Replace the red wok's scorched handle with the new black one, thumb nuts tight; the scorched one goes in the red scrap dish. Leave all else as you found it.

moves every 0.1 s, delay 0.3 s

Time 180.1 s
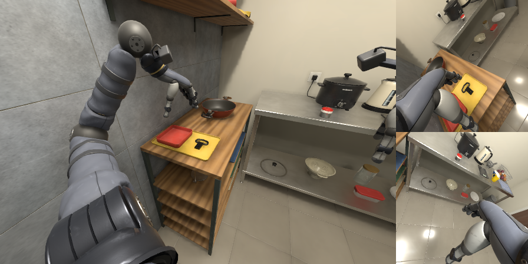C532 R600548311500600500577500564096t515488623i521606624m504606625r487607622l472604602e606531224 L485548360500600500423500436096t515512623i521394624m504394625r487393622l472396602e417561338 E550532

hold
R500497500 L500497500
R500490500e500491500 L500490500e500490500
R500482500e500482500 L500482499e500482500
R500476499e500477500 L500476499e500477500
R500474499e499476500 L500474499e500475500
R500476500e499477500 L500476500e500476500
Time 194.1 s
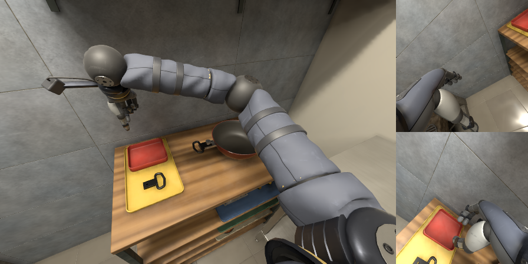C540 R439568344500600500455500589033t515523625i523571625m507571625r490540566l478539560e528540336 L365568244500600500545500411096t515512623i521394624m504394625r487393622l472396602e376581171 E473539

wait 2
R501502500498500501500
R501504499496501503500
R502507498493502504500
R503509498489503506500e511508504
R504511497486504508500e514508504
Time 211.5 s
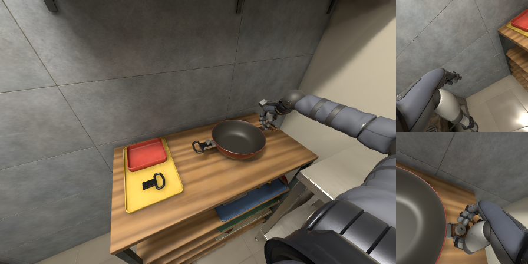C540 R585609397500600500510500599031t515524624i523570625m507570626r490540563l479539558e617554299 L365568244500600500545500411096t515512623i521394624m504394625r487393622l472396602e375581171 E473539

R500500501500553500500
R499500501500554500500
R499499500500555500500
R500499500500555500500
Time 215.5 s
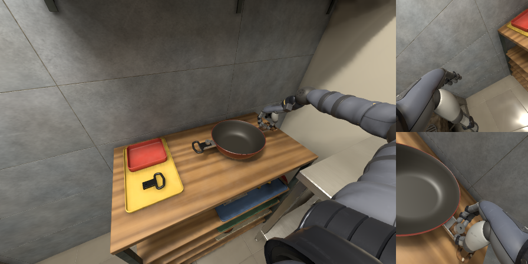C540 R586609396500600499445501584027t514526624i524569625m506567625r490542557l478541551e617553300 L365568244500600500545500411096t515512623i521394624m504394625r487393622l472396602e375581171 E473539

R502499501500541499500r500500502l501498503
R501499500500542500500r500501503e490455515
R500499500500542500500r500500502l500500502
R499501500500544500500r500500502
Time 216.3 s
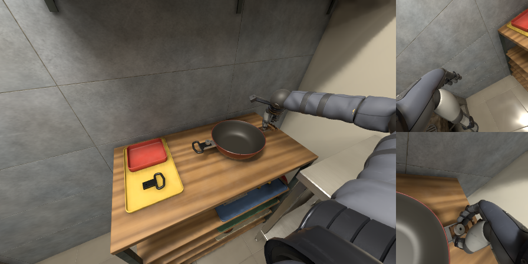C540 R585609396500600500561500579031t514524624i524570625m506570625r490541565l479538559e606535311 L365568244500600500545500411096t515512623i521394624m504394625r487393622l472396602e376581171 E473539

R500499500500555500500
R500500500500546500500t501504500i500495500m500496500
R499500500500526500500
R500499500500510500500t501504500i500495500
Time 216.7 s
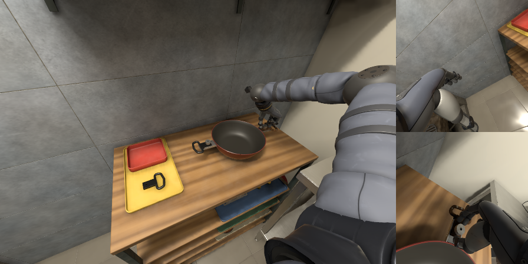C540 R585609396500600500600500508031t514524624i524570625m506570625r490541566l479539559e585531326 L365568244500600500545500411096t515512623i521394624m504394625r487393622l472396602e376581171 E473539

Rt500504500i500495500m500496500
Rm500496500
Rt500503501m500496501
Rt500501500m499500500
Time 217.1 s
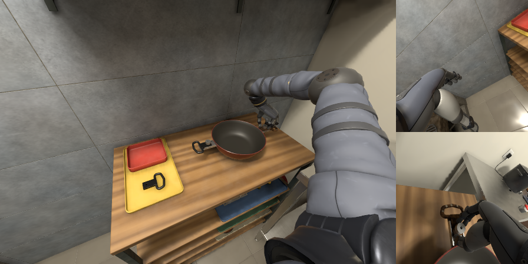C540 R585609396500600500596500473023t515528624i524565625m506567625r490541566l479539559e579534330 L365568244500600500545500411096t515512623i521394624m504394625r487393622l472396602e376581171 E473539

R500500500500491500500t501507498i499496499m500498499r500500499l500500498
R500500500500470500500t501510497i499494498m500496498r500500497l501500497
R501500499500453501500t501510497m500496498
R501500498500446501500t501512497i499492498m500494498r500500497l501501497
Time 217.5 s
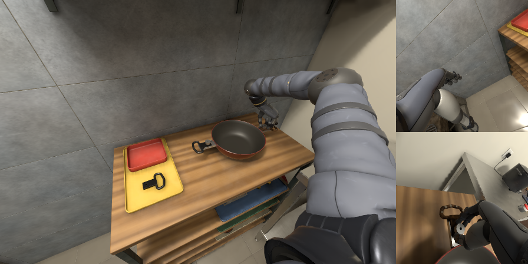C540 R585609397500600500596500473019t515530625i524563626m506564626r490541566l479539559e579534330 L365568244500600500545500411096t515512623i521394624m504394625r487393622l472396602e376581171 E473539

R501500499500445500500t500514496i499491498m500494498r500500497
R501500499500445500500t500515495i498490497m500493498l500500498
R500500499501448500500t500516495r500500497l500500498
R500500499501453501500i498491497l500500498
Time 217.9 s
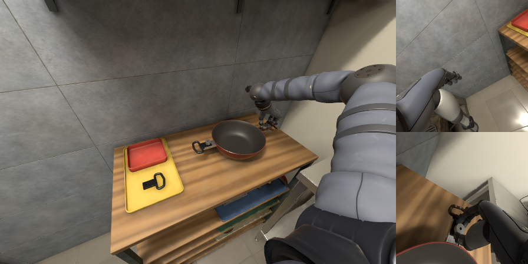C540 R585609396500600499594500534016t516531624i524562625m506563625r490541563l479539556e594530320 L365568244500600500545500411096t515512623i521394624m504394625r487393622l472396602e376581171 E473539

R501500499500456501500t500515495r500501497l500501498
R500500500500458500500
R499500500500460500500t500514495r499501498l500501498e509551487
R500500500500461500500
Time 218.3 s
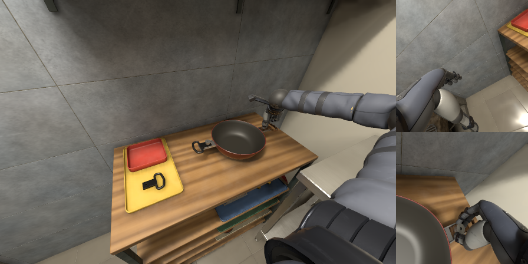C540 R585609396500600500543500590016t516532624i524562626m506563625r490541559l479540554e613542304 L365568244500600500545500411096t515512623i521394624m504394625r487393622l472396602e375581171 E473539

R500501500500464499500t500509497i499494498m500496498r499501498l500501499e500503499
R499501499500468499500t501512497i499493498m500495498
R501500499500470500500t501515496i499493498m500494498r500501499e495461510
R501500499500470500500t502517495i499493498
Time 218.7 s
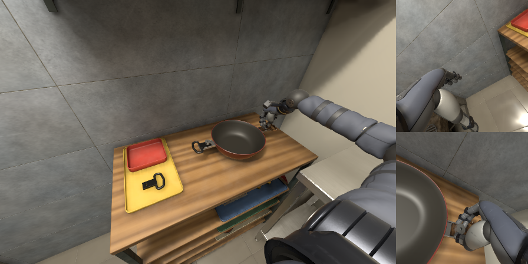C540 R585609396499600499476500597016t515531624i524561625m506562625r490542557l478541551e618561298 L365568244500600500545500411096t515512623i521394624m504394625r487393622l472396602e375581171 E473539

R500500500500466500500i499491497m500493497
R500500501500464500500
R499500501500468501500t501510497i499494498m500495498
R498500500500480501500t500502500i499499500m500499500
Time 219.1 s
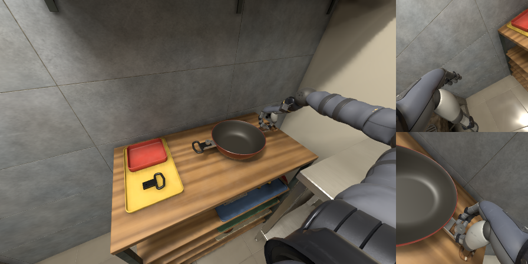C540 R586609396501600499435501576016t515532624i524562626m506563625r490543556l478542551e614546304 L365568244500600500545500411096t515512623i521394624m504394625r487393622l472396602e376581171 E473539

R498500500500495500500t500499500i499502500m500502500
R500500499500515500500t500498500i500503500m500503500
R501500499500530500500t500498499i500504500m500505500
R500500499500534500500t500496499i500507500m500506500r500500501l500500501
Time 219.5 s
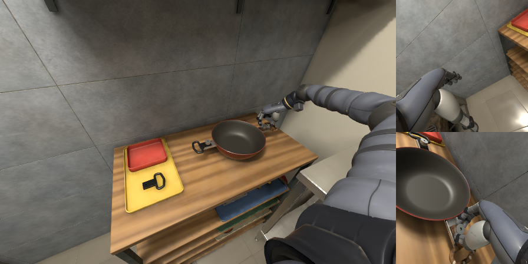C540 R585609396500600500411500546017t515530624i524561626m507563625r490543556l478542551e608544311 L365568244500600500545500411096t515512623i521394624m504394625r487393622l472396602e376581171 E473539

R499500500501531500500t500496500i500506500m500505500r500500503l501498503
R498501501500528500500m500502501r500499503l501498505e514530484
R498500501500527500500t500498501r500498507l500499503
R500499501500529500500r500499504l500499502e504536491
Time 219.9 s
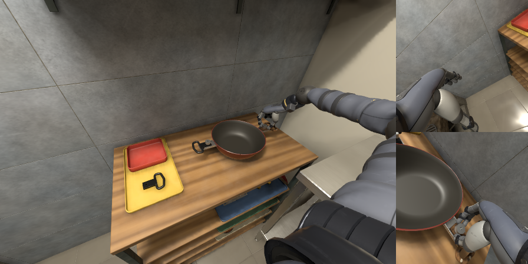C540 R586609396501600499433501575024t515527624i524566626m507567625r490543556l478542551e614547303 L365568244500600500545500411096t515512623i521394624m504394625r487393622l472396602e376581171 E473539

R501498501501533500500r500500504l500500502
R501500501500536499500r500500502
R501500500500538499500r500500502
R501499500500538500500r500500502l500500502e488444515
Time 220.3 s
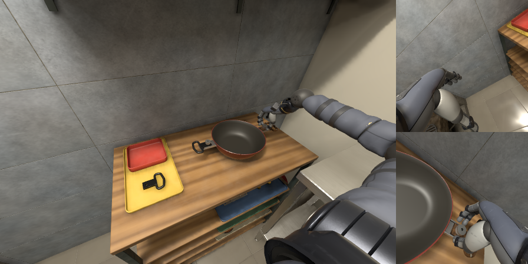C540 R585609396500600500470500596031t515524624i524570626m507570626r490541562l478540555e618562298 L365568244500600500545500411096t515512623i521394624m504394625r487393622l472396602e376581171 E473539

R500500500500538501500r500500502
R499500501500541500500
R500500501500547500500r500499501l501500501
R499499501500553500500
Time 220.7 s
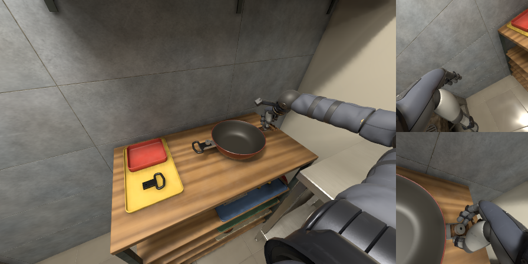C540 R586609396500600500533500595031t515524625i524570626m507569626r490541565l478540558e613542304 L365568244500600500545500411096t515512623i521394624m504394625r487393622l472396602e376581171 E473539

R499499501500555500500
R500500501500555500500l500499501
R500500501500555500500
R500500500500546500500t500506500i500494500m500494500
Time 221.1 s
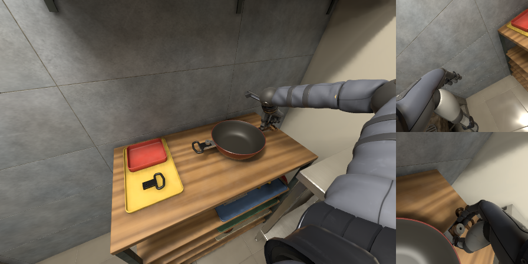C540 R585609396500600500588500548031t515524625i524570626m507569626r490540566l479540559e594530319 L365568244500600500545500411096t515512623i521394624m504394625r487393622l472396602e376581171 E473539

R500500500500526500500
R501499500500509500500t500506500i500494500m500494500
R501499499500502500500t500501499i499499499m500498499
R500499500t501505498i499498499m499497498r500500499l501501499
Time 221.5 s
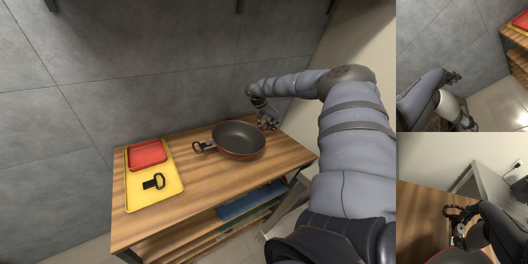C540 R585609396500600500598500482029t515525625i524569626m507569626r490540566l478539560e580532328 L365568244500600500545500411096t515512623i521394624m504394625r487393622l472396602e376581171 E473539

Rt501511496i499496498m499495497r500500497l501500497
Rt501514496i499493498m499493497
Rr500500497l501500497
Rr500500497l501500497
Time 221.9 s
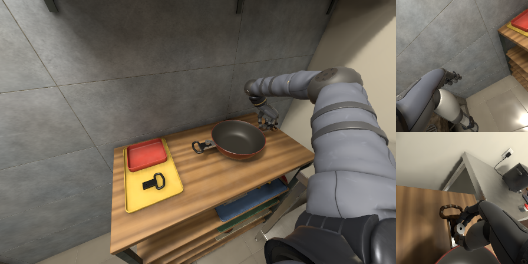C540 R585609397500600500596500473020t515529624i524564625m506564625r490540566l479539560e578533330 L365568244500600500545500411096t515512623i521394624m504394625r487393622l472396602e376581171 E473539

Rr500500497
R500498500t500508498i499495499m501495498r500500497l500500498
Rr500500497l500500498
Rl500500498
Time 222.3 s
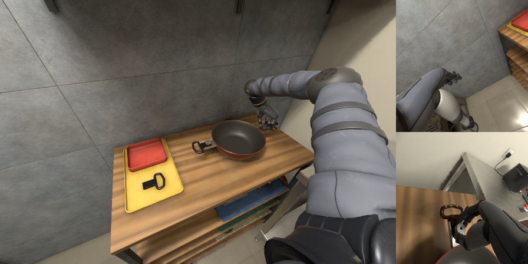C540 R585609397500600500596500473017t515532623i523563625m506564625r490540562l479539556e578533330 L365568244500600500545500411096t515512623i521394624m504394625r487393622l472396602e376581171 E473539

Rt500509498r500501497l500501498
R500499499500499500500
R500499499500481500500
R501499499500459500500
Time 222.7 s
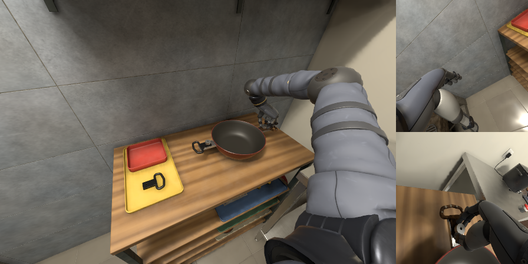C540 R585609397500600500596500473018t515531624i523563625m507564625r490539559l479539553e578533330 L365568244500600500545500411096t515512623i521394624m504394625r487393622l472396602e376581171 E473539

R501499498500448501500r499501499l500501499
R501499498500446501500t500511497
R500499499500445500500t500513496i500495498m499495498
R499499499501446500500t500514495i499494498m499494498r500502499l500501499
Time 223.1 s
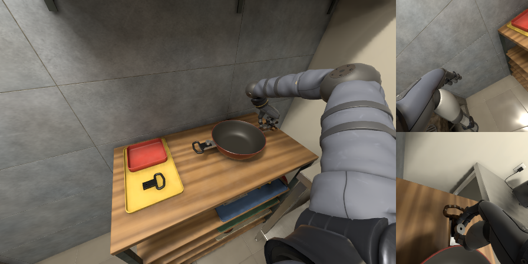C540 R586609396500600500599500514018t515530624i523563625m507563625r490540557l479540552e591529322 L365568244500600500545500411096t515512623i521394624m504394625r487393622l472396602e376581171 E473539

R500499499501450500500t500515495i499493498
R501499499500456500500t499515495m500493498
R500499500500459500500i499492498
R499499500501461500500e517563482
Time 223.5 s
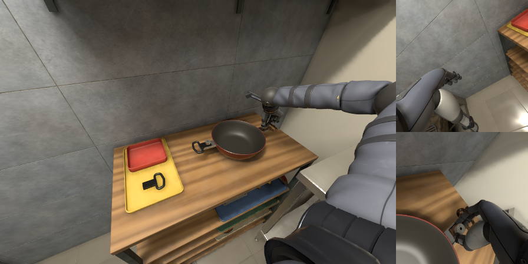C540 R585609396500600500557500582016t516532624i523563625m506564625r490542556l478542551e611539306 L365568244500600500545500411096t515512623i521394624m504394625r487393622l472396602e376581171 E473539

R499499500501463500500
R501501499500465500500
R499500499500469499500
R499500499500472499500
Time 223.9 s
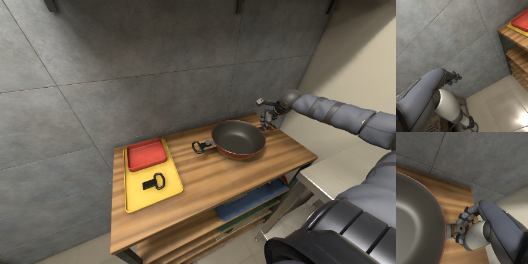C540 R585609396500600500506500600016t515532624i523562625m506564625r490543556l478542550e618557299 L365568244500600500545500411096t515512623i521394624m504394625r487393622l472396602e376581171 E473539

R500500499499474500500e496464509
R501499499500475500500t501513496i499495498m500492497
R500499499500472500500i499494498
R501500500500468500500t501514496
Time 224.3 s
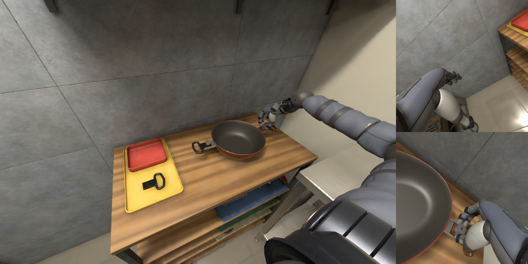C540 R585609396500600500460500591016t514532624i523561625m506564626r490543556l478542550e618559298 L365569244500600500545500411096t515512623i521394624m504394625r487393622l472396602e376581171 E473539

R500500500500466500500
R498499500500473501500t500507498i499497499m500497499
R498499500500485501500t499500500i499500500m500501500
R499500499500504500500t500499500i500502500m500502500
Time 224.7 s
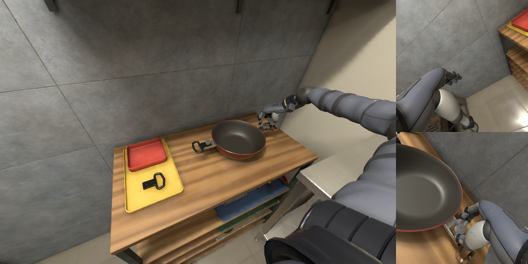C540 R586609396501600500425501566016t515532624i524562625m506563625r490543556l478542550e613545305 L365568244500600500545500411096t515512623i521394624m504394625r487393622l472396602e376581171 E473539

R500500499500524499500t500498500i500503500m500504500e520512478
R500500499500535500500t500497500i500504500m500504500
R500500500500537500500t500496500i500504500m500504500
R499500501500537500500
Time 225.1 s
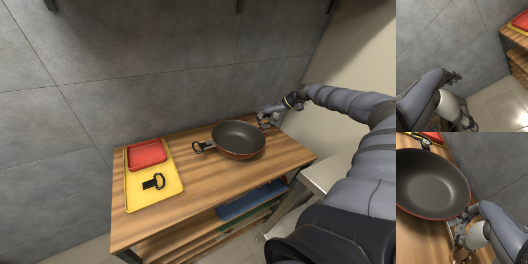C540 R585609396500600500413500550019t514530624i523563625m506565625r490543556l478542550e609544310 L365568244500600500545500411096t515512623i521394624m504394625r487393622l472396602e376581171 E473539

R499500501501537500500m500502500r500500501l500500501
R499500501501538500500t500499500i500502500r500498504l500498503
R501499501500540500500t501498500r500499504l501497504
R501499501500541500500r500498507l500499504
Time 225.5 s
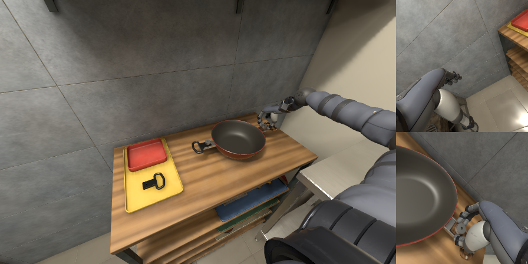C540 R585609396500600499451501587027t514526624i523567625m506569625r490543556l478542550e617555299 L365568244500600500545500411096t515512623i521394624m504394625r487393622l472396602e375581171 E473539

R500500501500541499500l501499503
R500500500500542500500r500500504e482451522
R500499500500545500500r500500502l500500502
R501500501500550500500r500500502l500500502
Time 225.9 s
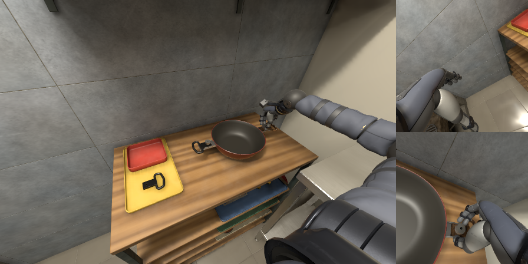C540 R585609396500600500516500599030t515524624i523569625m506570626r490541562l478540555e616551301 L365568244500600500545500411096t515512623i521394624m504394625r487393622l472396602e375581171 E473539

R500500502500554500500
R499500501500555500500l501500502
R500499501500555500500
R501499501500555500500
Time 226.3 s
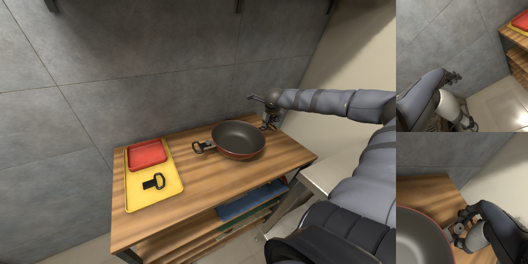C540 R585609396500600500570500571031t515524624i523569625m506570626r490540565l478539557e606536311 L365568244500600500545500411096t515512623i521394624m504394625r487393622l472396602e376581171 E473539

R500500501500545500500t500504501i500497501m500495500l500500501
R499500500500524500500
R500500499500508501500t500504500i500496500m500495500
R501499499t500506500i500494500m500494500
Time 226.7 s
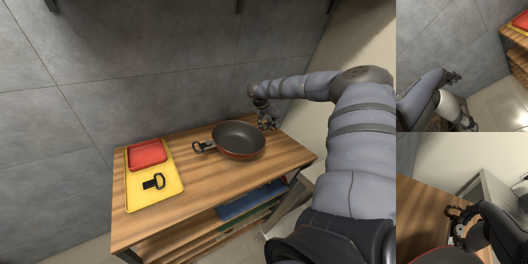C540 R585609397500600500599500487031t515524624i523569625m506570626r490540566l479539559e581533329 L365568244500600500545500411096t515512623i521394624m504394625r487393622l472396602e376581171 E473539

R502499500500500500500t500505499i500497499m500498499
Rt501510497i500495499m500496498r500500498l500500498
Rt501516495i499494498m500494497r500500497
Rt502516495i499493498m500493497l501500497
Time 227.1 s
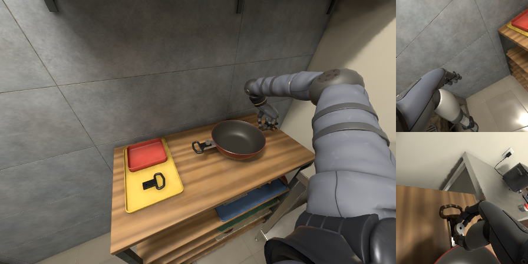C540 R585609396500600500596500473021t515529625i523565625m506565626r490540566l479539559e579534330 L365568244500600500545500411096t515512623i521394624m504394625r487393622l472396602e376581171 E473539

R501499500500497500500i499492497m500492497r500500497
R501499500500479500500t502515495r500500497l501501498
R501500499500458500500i499492498l501501498
R501499498501448500500t501516495r500500497l500500498
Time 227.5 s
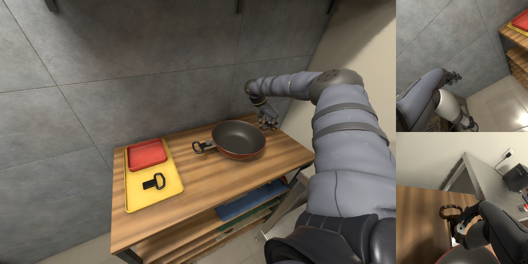C540 R585609397500600500596500474016t515532624i523563625m506563625r490540563l479539557e580534329 L365568244500600500545500411096t515512623i521394624m504394625r487393622l472396602e376581171 E473539

R501499498500445501500i499493498m500494498l500500498
R500500499500445500500e552520462
R500500499500446500500r500501497l500501498
R499500499500450500500
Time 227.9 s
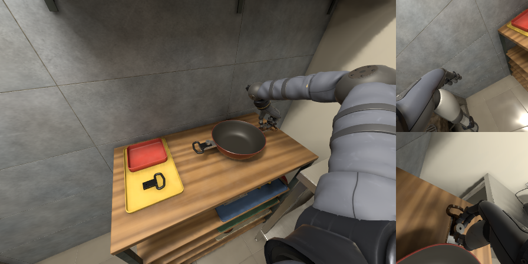C540 R586609396500600500597500525016t517531624i524563625m506562625r490540560l479540555e592531321 L365568244500600500545500411096t515512623i521394624m504394625r487393622l472396602e376581171 E473539

R499500500501455500500
R499500500501457501500t499515495r499501499l500501499
R499500499500458501500
R499500499500459500500
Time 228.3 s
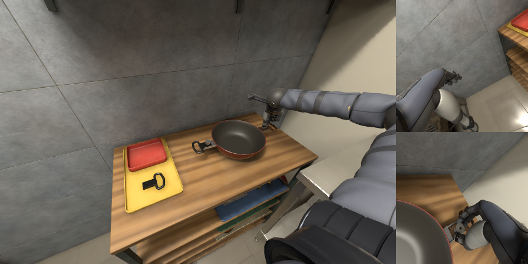C540 R585609396500600499549500587016t516532624i524563625m506563625r490541557l479541552e612542305 L365568244500600500545500411096t515512623i521394624m504394625r487393622l472396602e375581171 E473539

R499500499500461499500t502515496m500492497r500502499l500500499
R499500499500463499500
R500500499500464500500e495467511
R501500499500464500500e489466517
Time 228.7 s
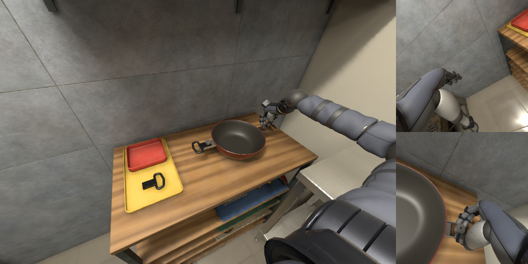C540 R585609396500600500487500599016t514532624i524563625m506563625r490542556l478542552e618561297 L365568244500600500545500411096t515512623i521394624m504394625r487393622l472396602e375581171 E473539

R499500499500464500500
R499500500500464500500
R498500500500471501500t501508498i499496499m500496499
R497500500500483501500t500501500i500501500m500500501
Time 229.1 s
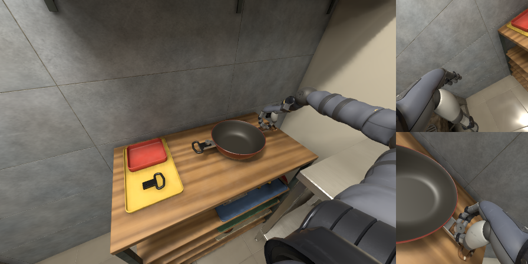C540 R586609396501600500432501573016t515532624i524563625m507563625r490543556l478541551e614548304 L365568244500600500545500411096t515512623i521394624m504394625r487393622l472396602e376581171 E473539

R498500500500502500500t500499500i500502500m500502500
R500500499500521500500t500498500i500504500m500504500
R500500499500533500500t500498499i500504500m500505499
R499500499500536500500t500494499i500506500m500506499r500499502l500499501
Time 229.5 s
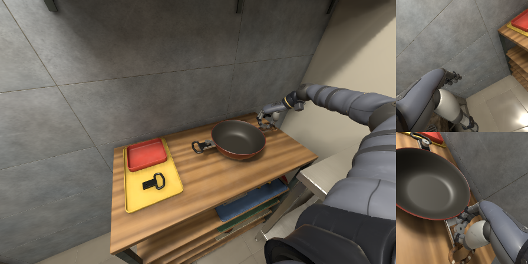C540 R585609396500600500411500546018t515530625i524563625m507563626r490543556l478541551e609544310 L365568244500600500545500411096t515512623i521394624m504394625r487393622l472396602e376581171 E473539

R499500500500535500500i500503500m500504500r500496504l501498505
R498500501501535500500t500496500r500499505l500499504e511537485
R499500502501537500500m500500501r500499503l501498504
R501499501500539500500r500501505l501499504
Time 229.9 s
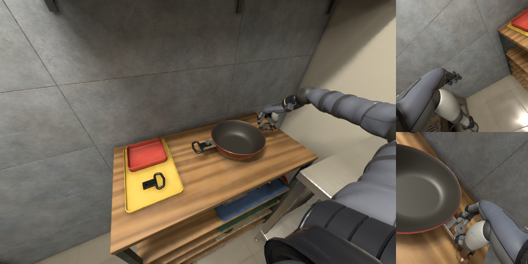C540 R585609396500600499443501582027t515526624i524569625m507569625r490543557l478541551e617553300 L365568244500600500545500411096t515512623i521394624m504394625r487393622l472396602e375581171 E473539

R501499501500540500500l501499504
R501499501500541499500i500501500l500501503e493468513
R500500501500542499500r500500502l500500501
R499501501500544500500l500500501
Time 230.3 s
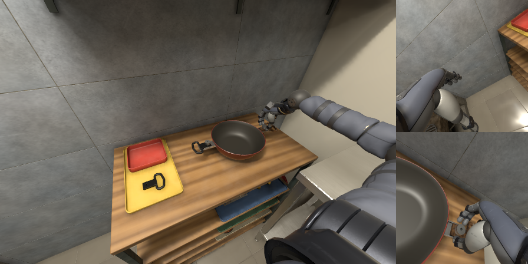C540 R585609396499600500496500600031t515524624i524569625m507570626r490541562l479539557e618558298 L365569244500600500545500411096t515512623i521394624m504394625r487393622l472396602e376581171 E473539

R500499501500549500500r500499501
R500499500500553500500r500499501
R500499501501555500500
R500500501500555500500
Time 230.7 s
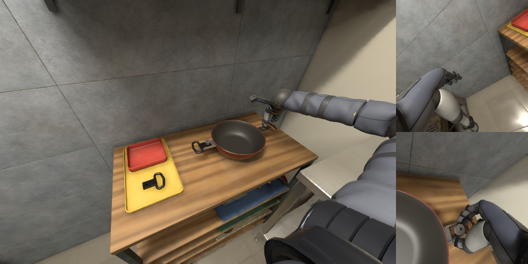C540 R585609396500600500550500587031t515524624i524570625m507570626r490541565l478539559e612542306 L365568244500600500545500411096t515512623i521394624m504394625r487393622l472396602e375581171 E473539

R500500501500555500500
R500500501500550500500t500505500i500497500m500494499
R499500500500531501500i500491500
R500499500500512501500i500494501m500495500
